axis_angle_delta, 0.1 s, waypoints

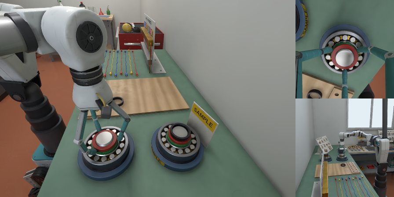R 469 -349 924, 0 0 -100, -100 -6 0, 76, tips 0 -44 199, 38 22 199, -38 22 199. Base. Camera 577 -606 1270, 5 80 -60, 100 -4 3

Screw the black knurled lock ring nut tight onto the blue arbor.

position: 0.0 0.2 1.9; rotation: 0.19 0.84 0.50 0.3; gripper: 7.6; thumb: 0.0 0.0 0.0; index: 0.1 0.0 0.1; middle: 0.0 0.0 0.0
base: 0.0 -0.1 0.0
